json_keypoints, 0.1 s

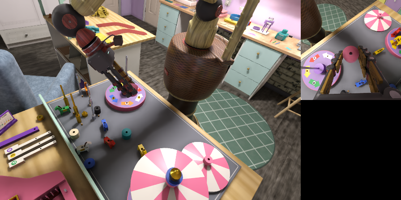R 530 325 222, -59 17 -79, 26 97 1, 43. Camera 638 780 618, -29 -66 -70, -95 29 12
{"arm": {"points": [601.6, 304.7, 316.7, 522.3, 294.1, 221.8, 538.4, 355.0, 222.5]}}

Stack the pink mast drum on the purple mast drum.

{"arm": {"points": [590.9, 254.3, 344.0, 511.9, 243.1, 249.8, 524.6, 299.0, 250.0]}}
